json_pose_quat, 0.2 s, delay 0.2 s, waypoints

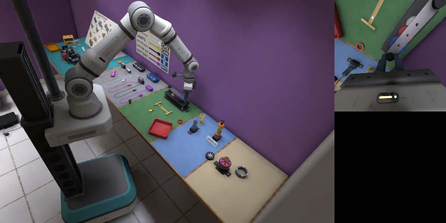R 627 -24 95, 0 -1 -100, 50 87 0, 23. Base. Camera 108 -852 853, 32 66 -67, 92 -38 7
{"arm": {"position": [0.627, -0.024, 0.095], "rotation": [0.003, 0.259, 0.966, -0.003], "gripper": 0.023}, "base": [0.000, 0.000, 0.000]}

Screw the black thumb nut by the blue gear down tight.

{"arm": {"position": [0.627, -0.023, 0.095], "rotation": [0.003, 0.299, 0.954, 0.000], "gripper": 0.016}, "base": [0.001, 0.000, 0.000]}
